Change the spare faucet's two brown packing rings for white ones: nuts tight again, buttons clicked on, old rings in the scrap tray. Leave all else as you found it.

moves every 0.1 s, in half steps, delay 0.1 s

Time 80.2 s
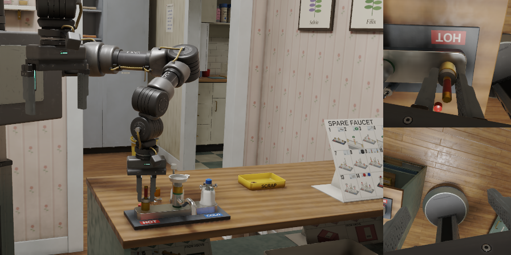C511 R433543492500600501435501424110e371470505 L470624590500600500402500482033e494525637

hold
hold
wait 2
L500480500
L500460500e501466506
L500434500500496500500e499446508
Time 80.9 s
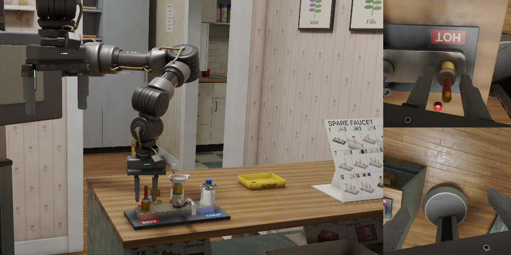C511 R433543492500600501435501424110e371470505 L470623590500600500402500482038e494524637

L499418504500490500508
L501428520500488500500
L501454540500488500500
L504490564500488502500
L504520582500488502500
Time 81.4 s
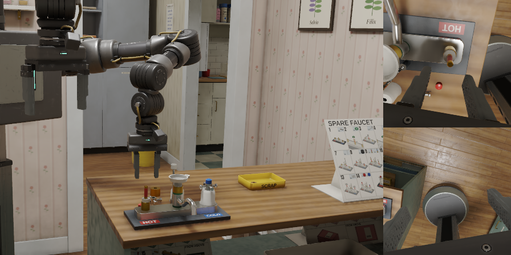C511 R433543491500600501435501424110e371470505 L470606594500600500403500474046e494512644

L504538594500488500500
L504542596500488500500
L504542594500486500500e495530589
L504542596502486500500e490530592
Re500502500 L503542598502488500500e484530599
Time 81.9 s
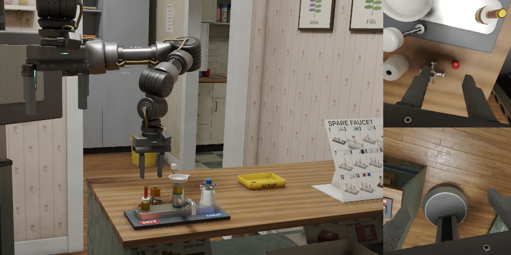C511 R433543492500600501435501424110e371470505 L471613615500600499406500465046e495519667

L504542598500488500500
L504540594500488500500
L503538586500488500500
L503528568500488500500
L502520544500488500500
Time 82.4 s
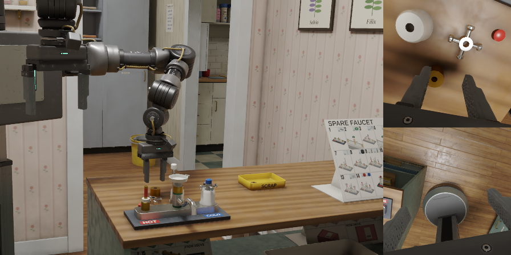C511 R433543492500600501435501424110e371470505 L472625643500600500412500453046e488527694

L501510522
hold
hold
hold
L500518500500504500500
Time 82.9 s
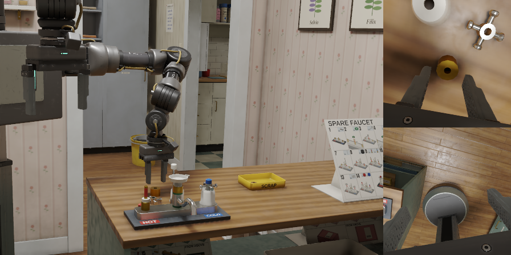C511 R433543492500600501435501424110e371470505 L473628649499600500414499449046e485529700

L498536500500510500500
L498542500
L500534500
L500520500
L500508500
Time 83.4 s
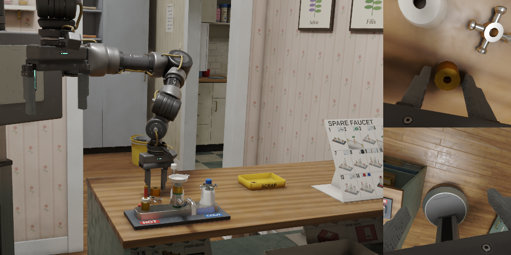C511 R433543492500600501435501424110e371470505 L473636649499600500412499453046e486533698

hold
hold
L500500500500500498477
hold
hold
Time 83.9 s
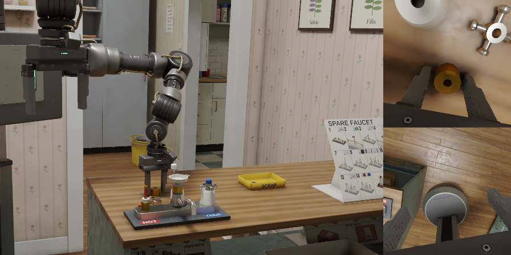C511 R433543492500600501435501424110e371470505 L473637649500600500412500453046e486533698

L498500500
hold
hold
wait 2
L499480492
L500458482500498500500
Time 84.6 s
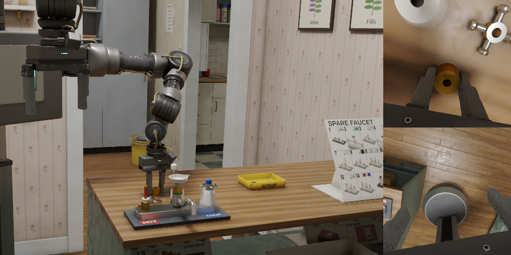C511 R433543492500600501435501424110e371470505 L473637649500600500412500453032e486533698

L499446460500496500500
L496442438
L495444416502496502500
L495446400
L494448394500496500500e527462384
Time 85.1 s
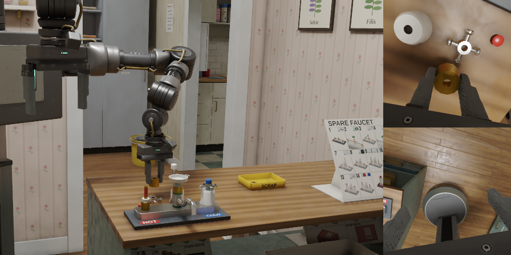C511 R433543492500600501435501424110e371470505 L472624636500600500413500450032e491527687

L495448396e518458389
L495448396500496500500e510460392
L495450396e505460401
L495454396498496500500e496462402
L494460402
